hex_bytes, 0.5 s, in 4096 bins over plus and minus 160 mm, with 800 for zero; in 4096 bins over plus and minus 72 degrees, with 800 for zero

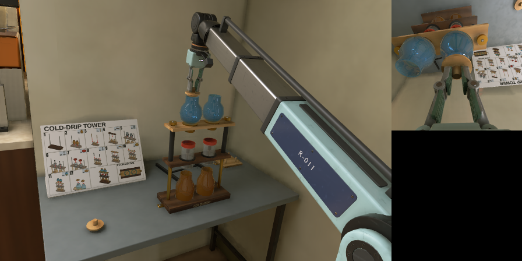R 7 179 1055, -8 98 16, -91 0 -42, 16. Camera 1433, 3 32 95, 100 -9 0

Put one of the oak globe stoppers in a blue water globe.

8197F788A800800800FFF
